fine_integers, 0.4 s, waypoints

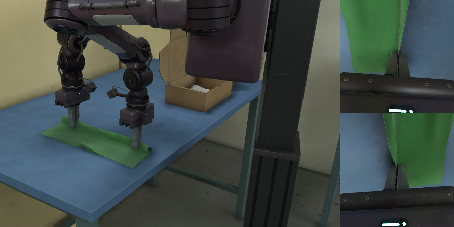R 537 -107 20, 0 0 -100, 29 96 0, 2. L 293 -35 20, 0 1 -100, -29 -96 -1, 2. Base. Camera -65 1013 560, 22 -90 -37, -96 -26 5
53680,-10660,2045,-4522,-31056,1,227,29295,-3468,1961,-31006,4541,24,227,0,0,0

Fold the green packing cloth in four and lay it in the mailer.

53697,-10668,1926,-4429,-31105,-3,3026,29312,-3596,1957,-31101,4547,55,3209,3,-11,-1
